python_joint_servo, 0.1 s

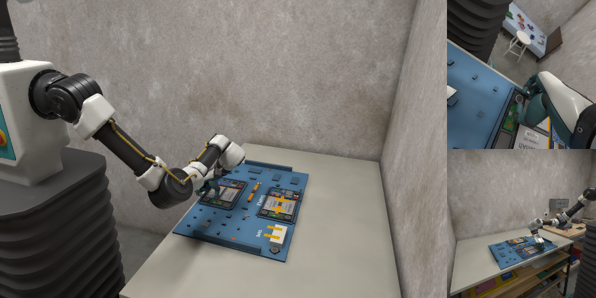R joints 9 38 88 74 -96 -85, 377 -361 22, 0 -1 -100, 2 100 -1, 14, tips 17 27 107, 17 67 109, 7 45 64, -10 42 57, -22 42 51. Torso joints 458. Base. Camera -552 -793 682, 85 33 -40, 37 -93 0
arm.servo_j([0.165, 0.663, 1.538, 1.294, -1.682, -1.490])
arm.gripper.move(0.014)
arm.move_thumb(0.017, 0.027, 0.107)
arm.move_index(0.017, 0.067, 0.109)
arm.move_middle(0.007, 0.045, 0.064)
arm.move_ring(-0.010, 0.042, 0.057)
arm.move_little(-0.022, 0.042, 0.051)
torso.move(0.458)
base.move(0.000, 0.000, 0.000)

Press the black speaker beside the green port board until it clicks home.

arm.servo_j([0.187, 0.660, 1.514, 1.239, -1.700, -1.503])
arm.gripper.move(0.012)
arm.move_thumb(0.017, 0.028, 0.106)
arm.move_index(0.017, 0.067, 0.108)
arm.move_middle(0.007, 0.043, 0.071)
arm.move_ring(-0.010, 0.041, 0.060)
arm.move_little(-0.022, 0.041, 0.054)
